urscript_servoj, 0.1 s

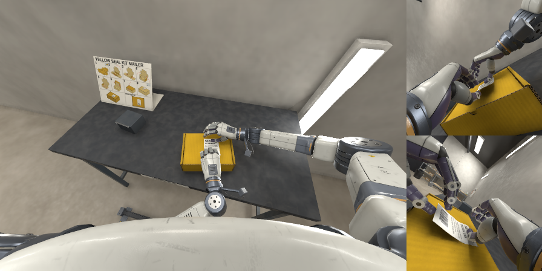R joints 59 42 -97 83 10 35 49, 522 -31 111, 15 69 -71, 15 69 71, 35, tips 16 25 122, 21 75 126, 4 75 125, -12 76 122, -27 78 109. L joints -3 5 -62 105 98 68 -101, 423 -42 117, 76 5 -65, -65 -6 -76, 15, tips 15 -32 124, 21 -62 125, 4 -61 125, -13 -62 122, -28 -65 109. Torso joints 835. Base. Head 0 54. Camera 121 1 677, 59 0 -81, 0 -100 0
servoj([1.0362, 0.7270, -1.7004, 1.4483, 0.1768, 0.6115, 0.8468]) # right
rq_move(162) # right
set_thumb([0.016, 0.025, 0.122]) # right
set_index([0.021, 0.075, 0.126]) # right
set_middle([0.004, 0.075, 0.125]) # right
set_ring([-0.012, 0.076, 0.122]) # right
set_little([-0.027, 0.078, 0.109]) # right
servoj([-0.0581, 0.0930, -1.0850, 1.8363, 1.7022, 1.1810, -1.7571]) # left
rq_move(216) # left
set_thumb([0.015, -0.032, 0.124]) # left
set_index([0.021, -0.062, 0.125]) # left
set_middle([0.004, -0.061, 0.125]) # left
set_ring([-0.013, -0.062, 0.122]) # left
set_little([-0.028, -0.065, 0.109]) # left
set_torso([0.835])
set_base([0.000, 0.000, 0.0000])
set_head([0.0015, 0.9380])

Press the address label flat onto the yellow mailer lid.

servoj([1.0192, 0.7178, -1.6993, 1.4229, 0.1762, 0.6245, 0.8352]) # right
rq_move(107) # right
set_thumb([0.015, 0.005, 0.123]) # right
set_middle([0.004, 0.076, 0.125]) # right
set_ring([-0.012, 0.076, 0.121]) # right
servoj([-0.0674, 0.0953, -1.0892, 1.8426, 1.6957, 1.1849, -1.7572]) # left
rq_move(217) # left
set_index([0.021, -0.062, 0.126]) # left
set_middle([0.004, -0.061, 0.126]) # left
set_base([0.000, 0.000, 0.0001])
set_head([0.0033, 0.9369])
